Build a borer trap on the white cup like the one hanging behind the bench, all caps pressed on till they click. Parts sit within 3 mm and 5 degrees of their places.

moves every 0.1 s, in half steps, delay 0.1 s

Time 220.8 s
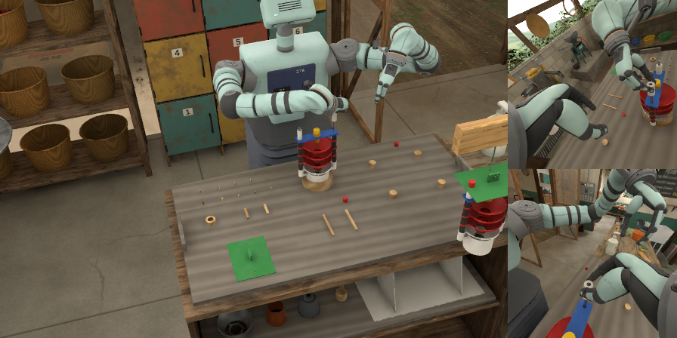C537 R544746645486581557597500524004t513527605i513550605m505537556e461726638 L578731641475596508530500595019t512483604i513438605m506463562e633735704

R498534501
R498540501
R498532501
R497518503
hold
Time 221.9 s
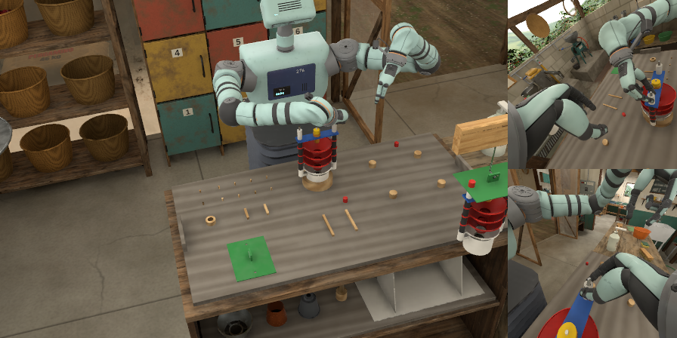C537 R544756645486581557597500524004t513527605i513550605m505537556e460732637 L578731641475596508530500595019t512483604i513438605m506463562e633735704

Rt500499500i500501500
R498496501t500498500i500502500
R498494500t500497500i500502500
R499494496t500494500i500505500m500500501
R500492490i500506500m500499503
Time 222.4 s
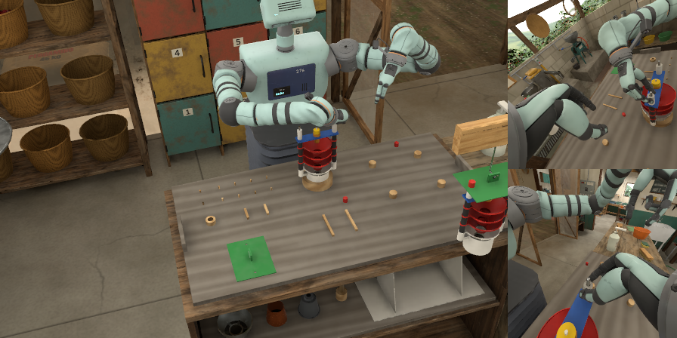C537 R544756645486581557597500524007t512525605i513553606m505537556e460732637 L578731641475596508530500595019t512483604i513438605m506463562e633735704

R500490484m500500504
R500486467498500500500m500500504
R494484449494500499500m500501503
R466500438483500496500m500500502
R438520435473500493500
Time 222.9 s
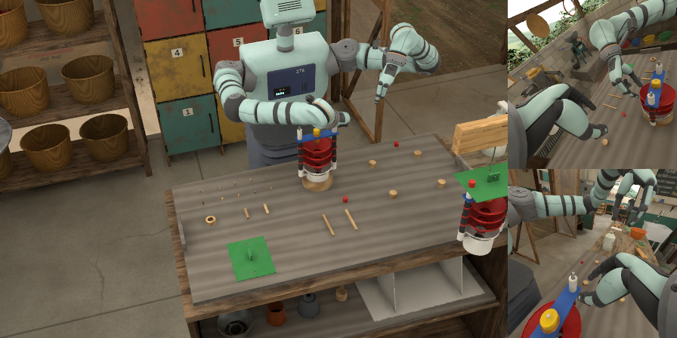C537 R544754635486583554597500524015t512520605i513559606m505537561e464729637 L578731641475596508530500595019t512483604i513438605m506463562e633735704

R422528433469500492500m500500501
R420530433469500492500
R424530434469500492500
R426532434469500492500
R426532434468500494500
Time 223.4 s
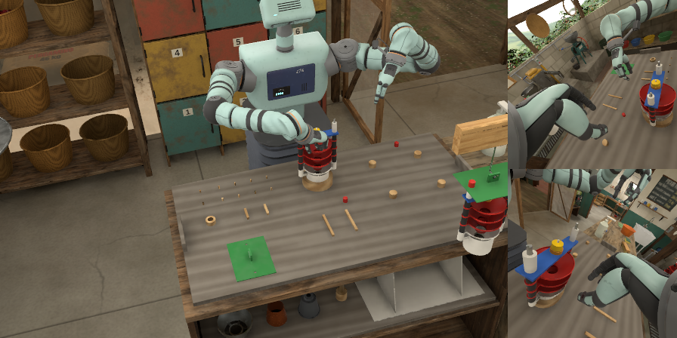C537 R524763615494596528597499524016t512520605i513559606m505537562e448729637 L578731641475596508530500595019t512483604i513438605m506463562e633735704

R424532434468500494500
R425532436469500492500
R425534436469500492500
R426536434469500492500
R426536434468500494500
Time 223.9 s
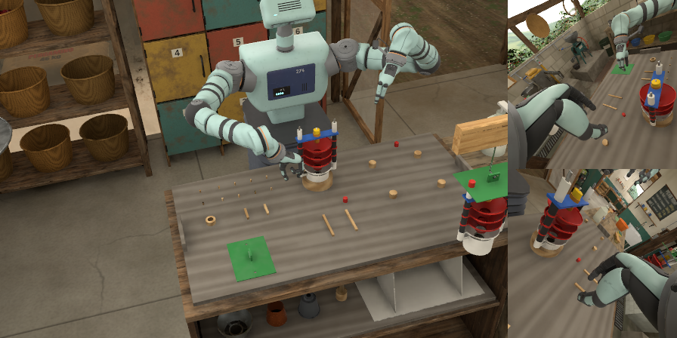C537 R503773595501600499597499524016t512520605i513559606m505537562e432733639 L578731641475596508530500595019t512483604i513438605m506463562e633735704

R426536434468500494500
R427538437467500492500
R429546439467500492500
R430550440469500492500
R434556442469500492500
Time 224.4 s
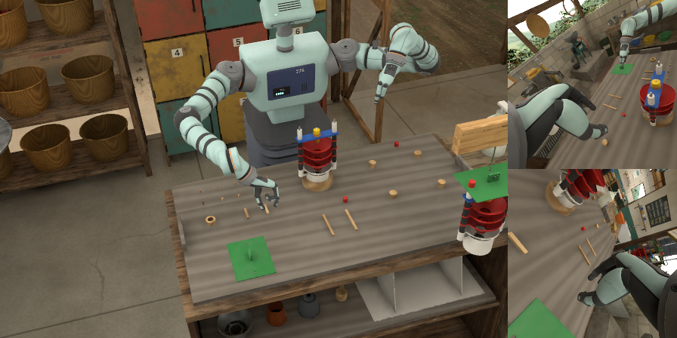C537 R483785575508595470597500524016t512520605i513559606m505537562e421741642 L578731641475596508530500595019t512483604i513438605m506463562e633735704

R438558443468500494500
R444552451472502495500
R454544460477502494500
R468532471483500496500
R480520483488500497500
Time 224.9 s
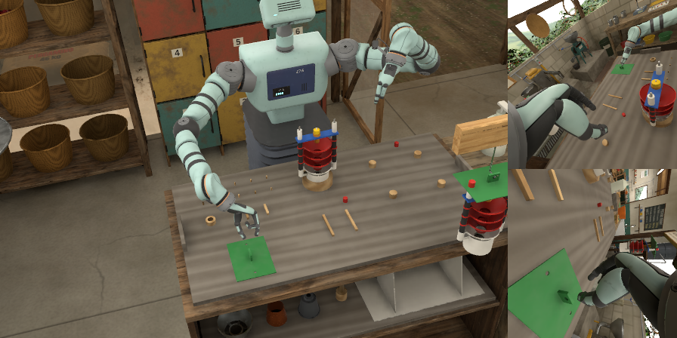C537 R468800561513584448597500524016t512520605i513559606m505537562e419752644 L578731641475597508530500595019t512483604i513438605m506463562e633735704

R491508494
hold
hold
hold
R500496502498500500500
R500500502t501503500i500498500
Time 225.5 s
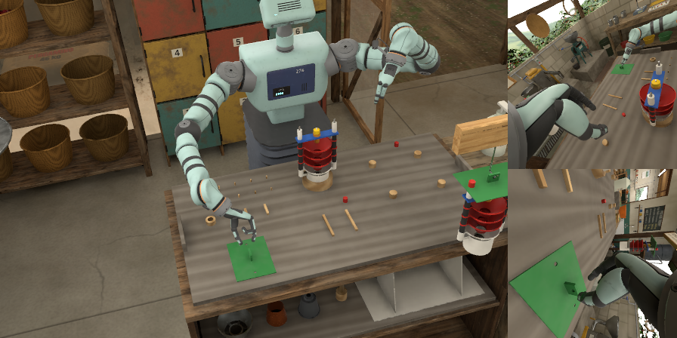C537 R466802559514582445597500524016t512520605i513559606m505537562e419755645 L578731641475596508530500595019t512483604i513438605m506463562e633735704

R503508503t501507499i500494499m500500499
R504516499500502502500t500504500i499497500m500500501
R505524495t500503499i500497499m500500501
R506524493t500505499i500495499m500500498
R504520493t500499500i500499500m500501500
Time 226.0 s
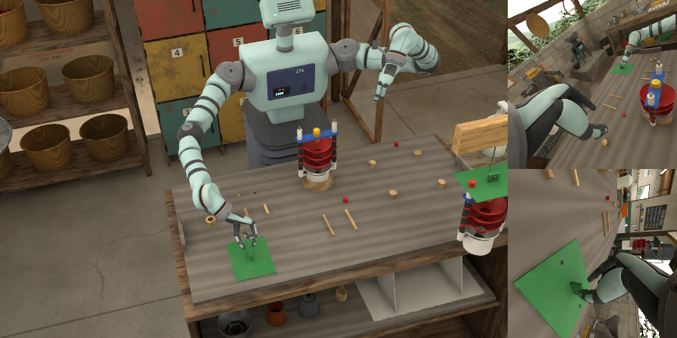C537 R467806558513582444597501523009t513524604i513555605m505536562e422757644 L578731641475597508530500595019t512483604i513438605m506463562e633735704

R503514495m500500501
R502508499t500498501m500500501
R500504500t500499500
hold
hold
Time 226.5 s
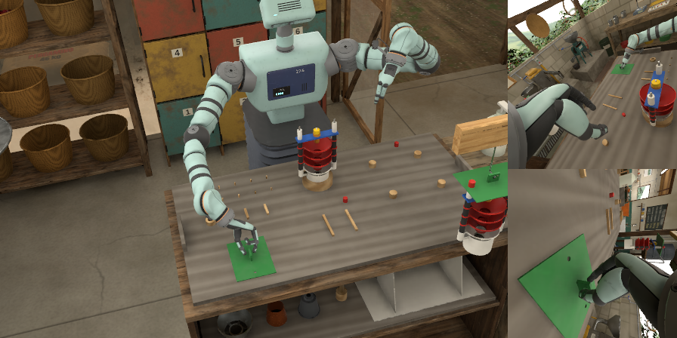C537 R468810555513582444597501523009t513524605i513554605m505537562e426759642 L578731641475596508530500595019t512483604i513438605m506463562e633735704

hold
hold
hold
R501494504
R503494505
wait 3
R501498506t500504500i500496500 L493514496500504500500i500501500
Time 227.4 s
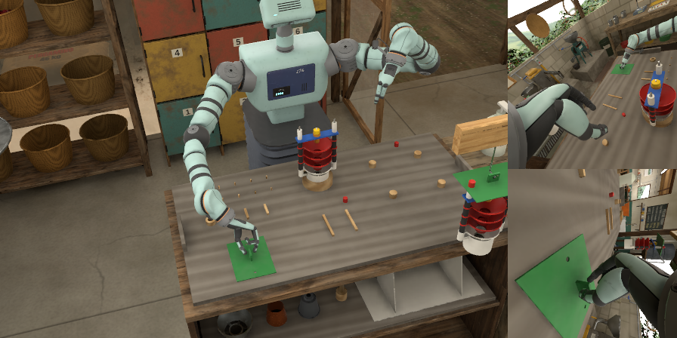C537 R468810556513582444597501523009t513524604i513554605m505537562e426759642 L578731641475596508530500595019t512483604i513438605m506463562e633735704

R499498506 L487532486500510500500
Rt500504500i501495500 L479548476500516500500
Rt500504500i501495500 L473564469500520500500
Rt500504500i501495500 L468578463500524500500e469570459
Rt500504500i500495500 L466584461498526500500e461576457
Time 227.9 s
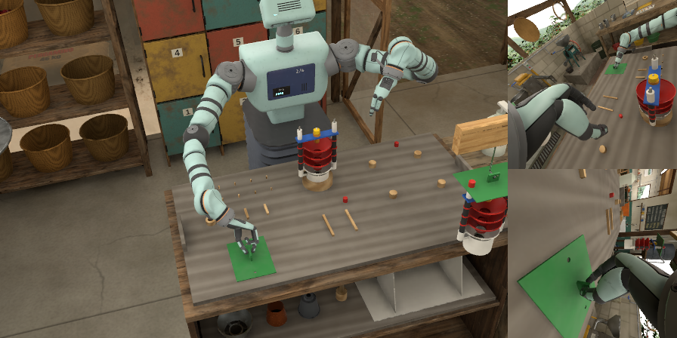C537 R468810556513582444597501523002t513528604i514549605m505537562e426760643 L574742636476596511541500591019t512483604i513439605m506463562e630743699

Rt499504500i500495500 L464586460498528500500
Rt500502499i500497499 L464588460500528500500
Rt501503499i501496498m500500498 L465588458500526500500
Rt501506498i501494498m500500497 L467590459498526500500
L466590461498528500500
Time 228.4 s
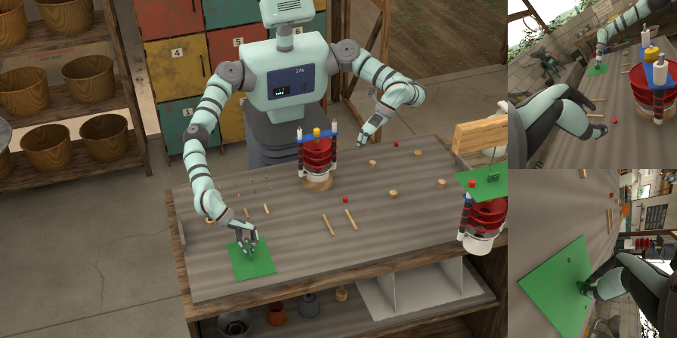C537 R468811556513582444597501523000t513530605i514546606m505537562e426759643 L564767624479596517563500578019t512483604i513439605m506463562e619762689

Rm500500497 L467590465498528500500e437550470
R501488504 L469590466498526500500
R501476504 L473588469498526500500
R504458509498498500500 L476580473498524500500
R508444518500492500500 L481566479498518500500
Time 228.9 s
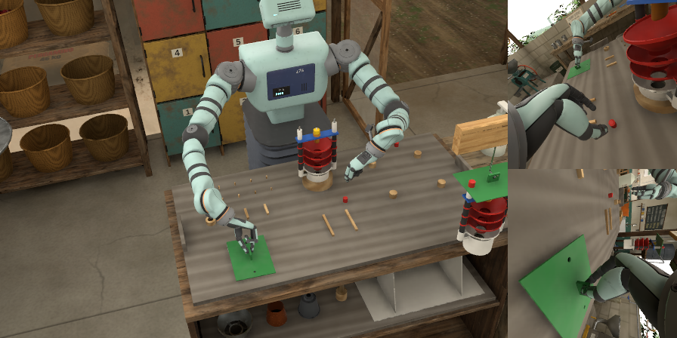C537 R468809556513582444597501523000t513531604i514545606m505537558e425758643 L556793613484596522582500558019t512483604i513439605m506463562e603774682

R521436538500480500500 L487546486498514500500
R534434554500470500500 L492530492498510500500
R538436561500464498500 L497514497
R540436563500462498500
R542436564500462500500 L503496503
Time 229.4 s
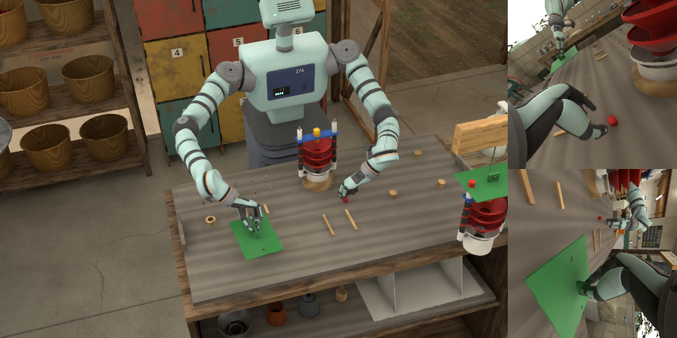C537 R474793566524581447591501542000t513531604i514545606m505537558e418751645 L552805609487596523588500547019t512483604i513439605m506463562e594776678

R540436562500462500500
R541436560502462499500
R541436560502464499500
R540436562500464500500
R542436564500462500500
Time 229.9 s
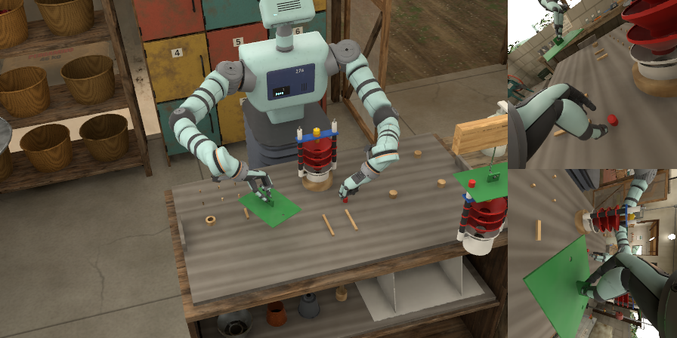C537 R486776582541582459571500571000t513531604i514546606m505537558e417742645 L552805609487597523588500548019t512483604i513439605m506463562e594776678

R542436564500462500500
R542436562500462500500
R544438562500462500500
R544438562500462500500
R542438564502464499500
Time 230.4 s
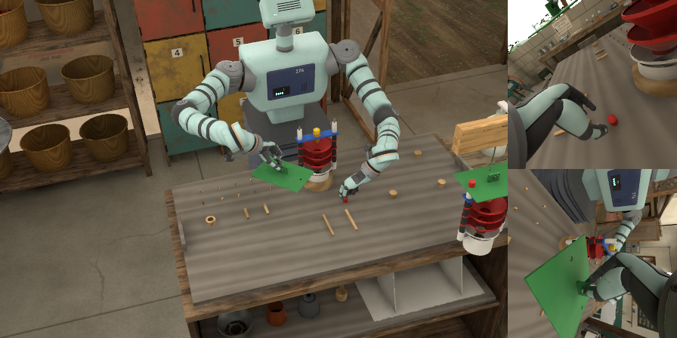C537 R496762597551582473545501589000t513531604i514546606m505537558e421734643 L552805609487597523588500548019t512483604i513439605m506463562e594776678

R542438564502464499500
R542438564500464500500
R544440564500464500500
R547448569500464500500
R552458575500464500500
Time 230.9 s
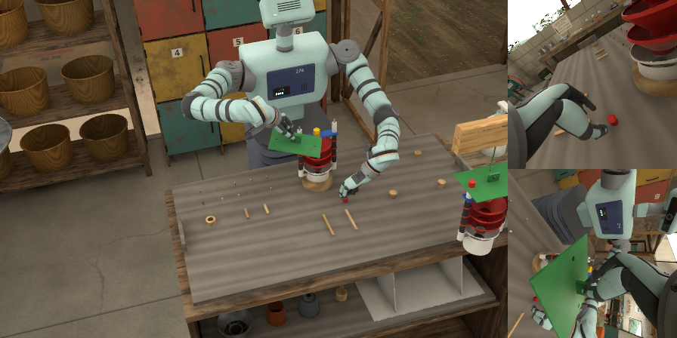C537 R509744617557582495509501600000t513531604i514546606m505537558e431725640 L552805609487597523588500548019t512483604i513439605m506463562e594776678

R555474579500464500500
R555488579500468500500
R545506569500476500500
R533518551500484498500
R519520531502492499500
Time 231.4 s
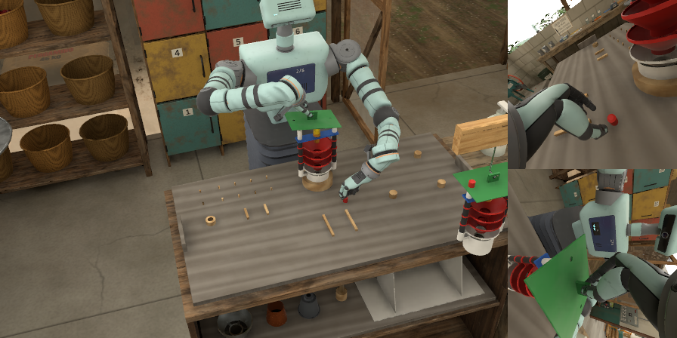C537 R523739637556582512478501598000t513531604i514546606m505537558e444722638 L552805609487597523588500548019t512483604i513439605m506463562e594776678

R506516516
R501508506
hold
hold
hold
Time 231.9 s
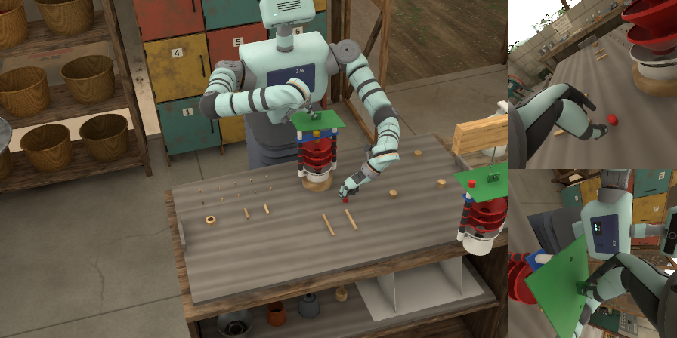C537 R526743641556582515475500597000t513531604i514546606m505537558e446725638 L552805609487597523588500548019t512483604i513439605m506463562e594776678

hold
hold
L501496504
R500498502
hold
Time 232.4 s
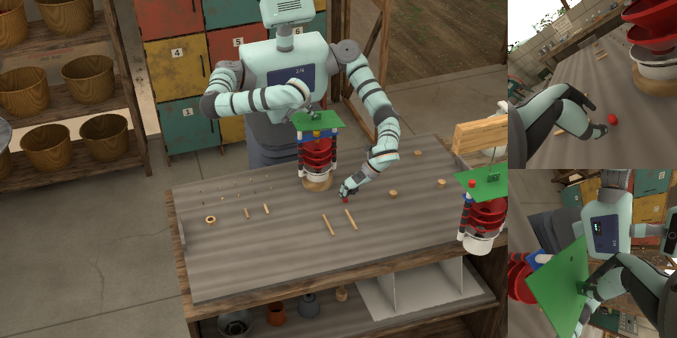C537 R526743641556582515475500597000t513531604i514546606m505537558e445725638 L552805609487597523588500548019t512483604i513439605m506463562e594776678

R499498504
hold
hold
R498496501500498498500
R498494501503498495500
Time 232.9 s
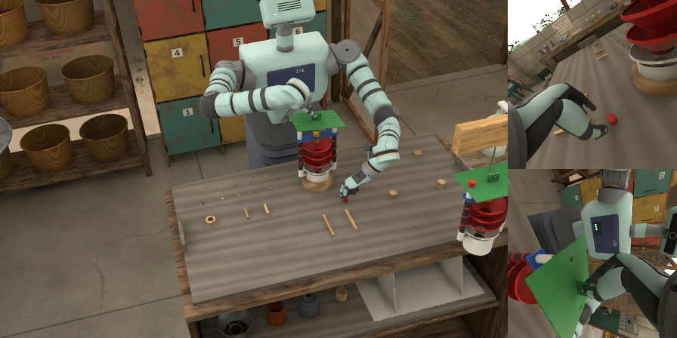C537 R526743641556582514475500597000t513531604i514546606m505537558e445725638 L553805609487597523588500548019t512483604i513439605m506463562e594776678

R500498502508498492500
R500502502511496490500
R498504501509496490500
R500504502508498492500
R500502502
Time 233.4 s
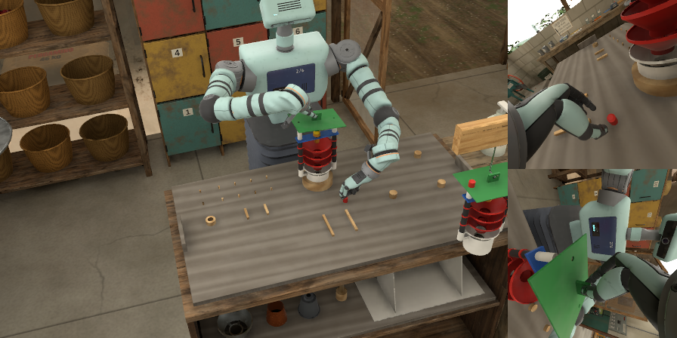C537 R526743641561577521472496596000t513531604i514546606m505537558e445728637 L552805609487597523588500548019t512483604i513439605m506463562e594776678

hold
hold
R499496504500500498500 L498508510
R499494504501500494500 L496518516500500498500
R500496502504500493500 L494524517
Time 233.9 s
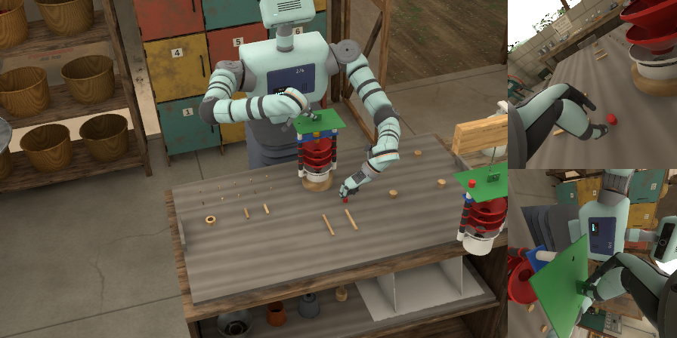C537 R526744641563574524472494596000t513531604i514546606m505537558e444730637 L552806610487597523588500548019t512483604i513439605m506463562e595777679

R500500502504500493500 L494526517
R499504504 L494518515
R499504504t499505499i501494498 L495512511
R499506504
R499508504
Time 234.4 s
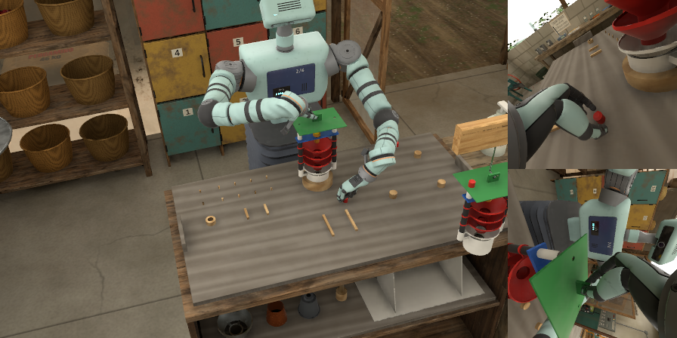C537 R526745641566571525471493596000t513531604i514545606m505537558e443732637 L551812613488597523588500548019t512483604i513439605m506463562e595781682

R500510502
R500510502
R499508504
R499506504
R500506502t503505499
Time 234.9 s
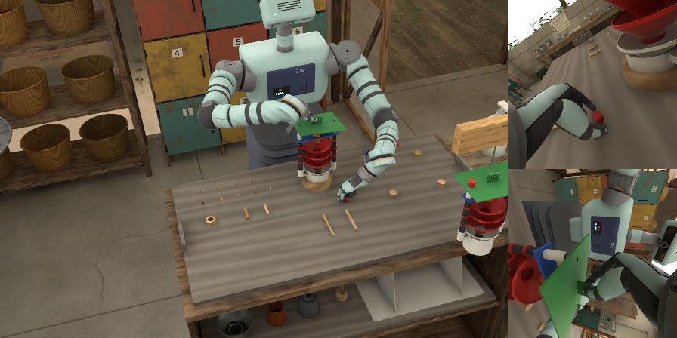C537 R526748641566571525471493596000t511531605i514545606m505537558e443734637 L551813613488597523588500548019t512483604i513439605m506463562e595781682

R500506502
hold
hold
hold
R499498504
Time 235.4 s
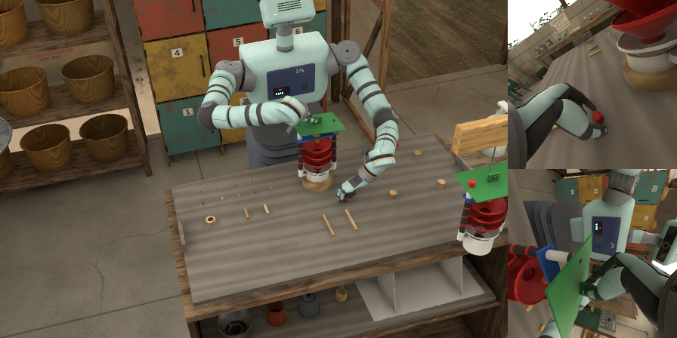C537 R526749641566571525471493595000t511530605i514545606m505537558e442734637 L551813613488597523588500548019t512483604i513439605m506463562e595781682

R499496504
R499496504504502501500t504506498
R499496504508504502500
hold
hold
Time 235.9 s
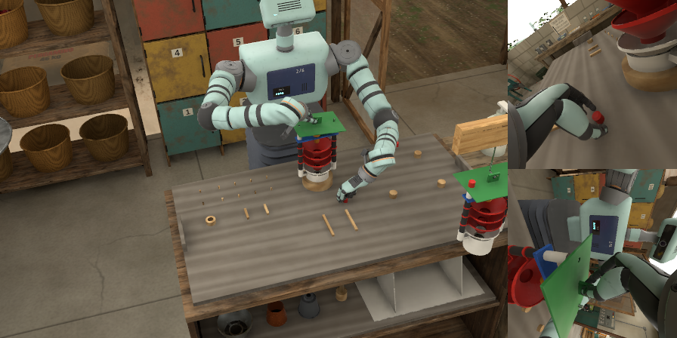C537 R526748641566570526473489596000t513530605i514545606m505537558e442735637 L551813613488597523588500548019t512483604i513439605m506463562e595781682

R499500504500500498500
R499502504499500494500
R498502501500500490500
R496504501500500490500
R495506503500500490500
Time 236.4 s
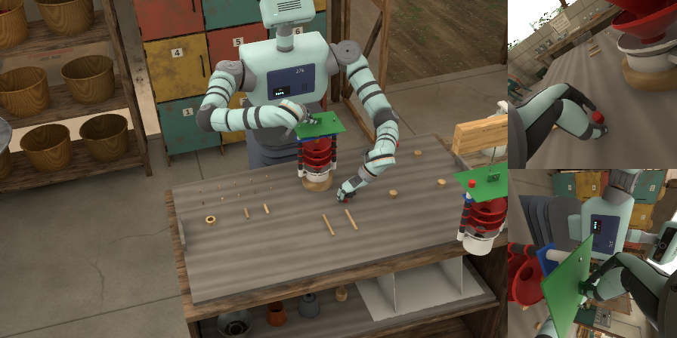C537 R526749641569567527473490596000t513530605i514545606m505537558e441737637 L551813613488597523588500548019t512483604i513439605m506463562e595781682

R497504503500500490500
hold
hold
hold
hold
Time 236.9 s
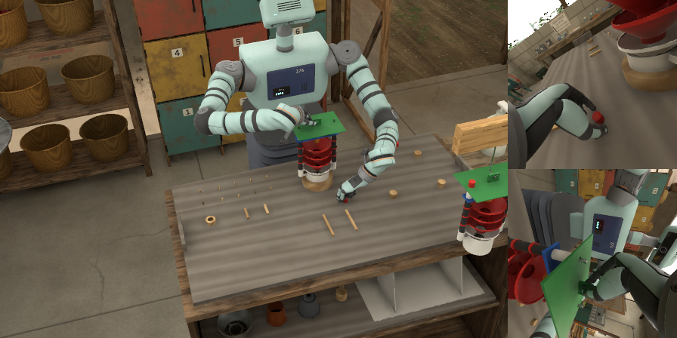C537 R526750641573563527472492596000t513530605i514545606m505537558e439739637 L551813613488597523588500548019t512483604i513439605m506463562e595781682

R499500504t501505499i500496499 Lt500497500i500502500
Rt500502500i500499500 L499498504t500492500i500508500
Rt500499500i500501500 Lt500488500i500512500
R501494502t501499500 Lt500497500i500503500
R501492502t501498500i500502500 Lt501495499i501505499m500500498
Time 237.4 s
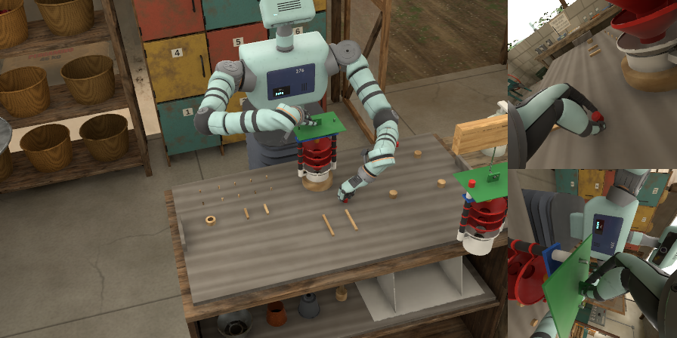C537 R525751641573563527472492596000t512530605i514546606m505537558e439740637 L551813613488597523588500548010t512477604i513445605m506463562e595782682

R499492504t501497500i500503500 Lt500499499m499500500
R499486504t500495500i499507500m500500501 Lt501495499i501507499m500500498
R497478503m500500502 Lm500500497
R491464502t499498500m500499503
R479456503 Lt500495499m500500497
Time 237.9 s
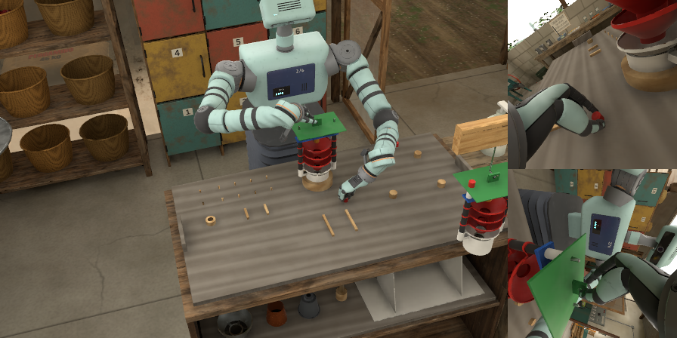C537 R525747641573563527472492596007t513524605i513552606m505537559e439738637 L551813613488597523588500548005t513474604i513449605m505463559e595782682

R446472503m500500502 Lm500500497
R415492502 L500496502
R399500500t500501499m500501501 L498488501
R397506499m500500501 L498476501
R401510502 L501458504500496500500
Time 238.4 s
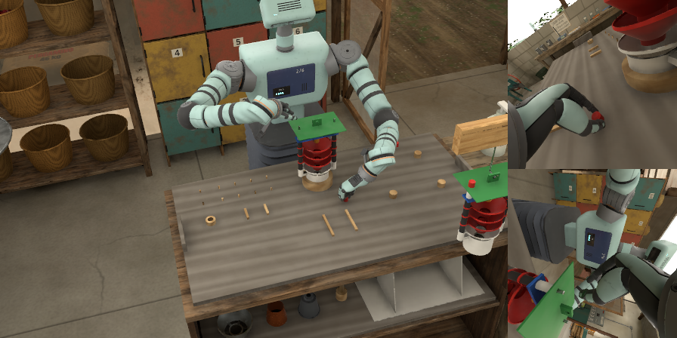C537 R509743641573563526472492596008t512525605i513553606m505536561e425736641 L551812613488597523588500548005t513474604i513449605m505463556e595781682

R404514503 L501438506500494500500
R417516502 L500416510500490500500
R432518502 L499402512500486500500
R450516502 L499394514500484502500e522462493
R468510502 L499394514500482502500e521458491
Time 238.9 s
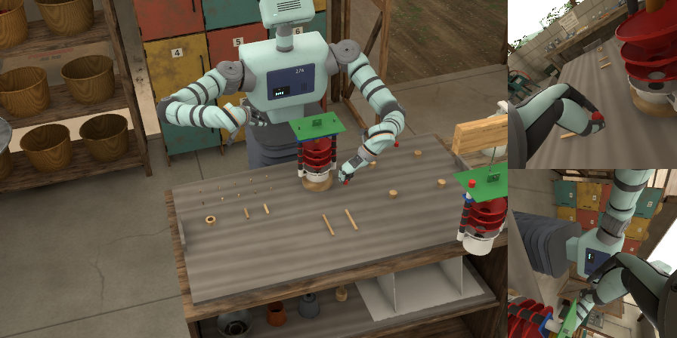C537 R483747640574562526472492596007t512525604i513553606m505536562e407735651 L550791615486597521583499556005t513474604i513449605m505463556e601774681

R485504502 L499394514500482502500e521448489
L501394515502484500500e519442490
L501392515502484500500
L501392515500484500500
L498394516500482500500
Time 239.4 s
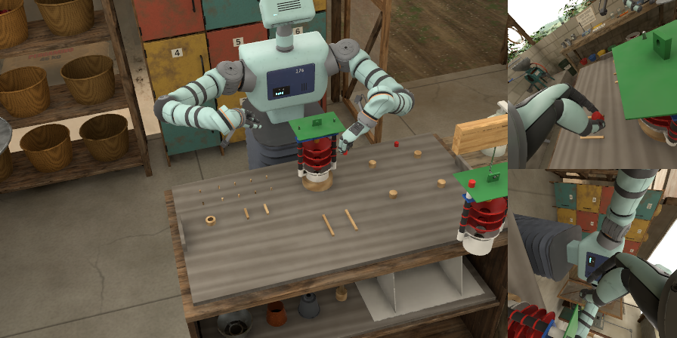C537 R480749640573563527472492596007t512525604i513553606m505536562e404735653 L550762618482597519572500569005t513474604i513449605m505463556e607759678

L496398524500482502500
L493414546500482502500
L489434571500480500500e530460520
L486462591500480500500e538478530
L486490598502484500500e541490535
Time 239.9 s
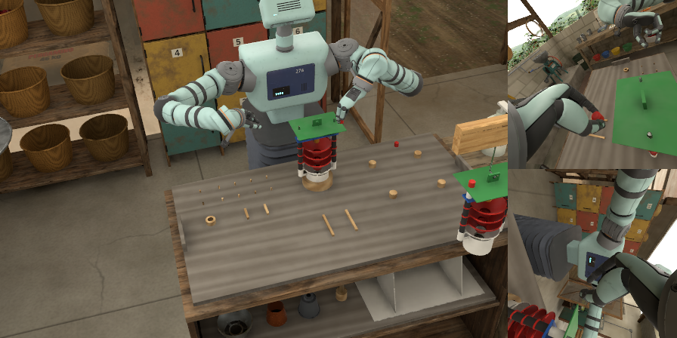C537 R480749640573563527472492596007t512525604i513553606m505536562e404735653 L547740630479597514558500581005t513474604i513449605m505463556e613742680

L489516580502490500500
L491534551501494502500
L495532528
L499522512
L499510506
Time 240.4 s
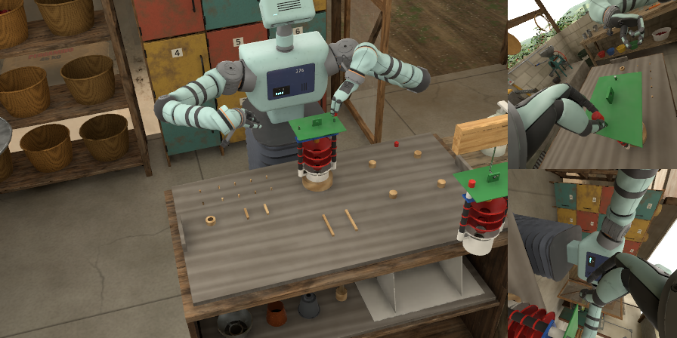C537 R480749640573563527472492596007t512525604i513553606m505536562e404735653 L544745645477597513552500586005t513474604i513449605m505463556e621744688

L499502504
hold
hold
hold
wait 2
R503498503 L501498502
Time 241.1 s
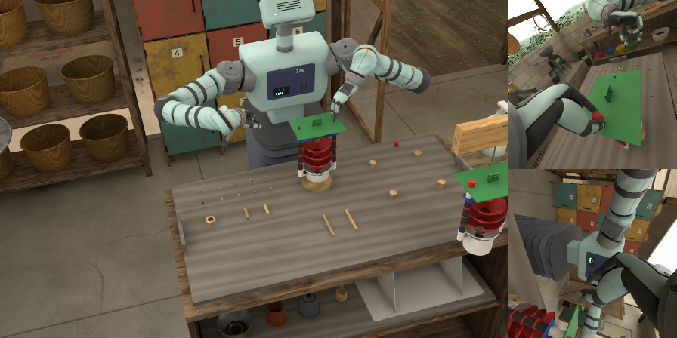C537 R480749640573563527472492596007t512525604i513553606m505536562e404735653 L544746645477596514552500585005t513474604i513449605m505463556e621745688

hold
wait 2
R499496504
L498498501
L498500501
L499502504
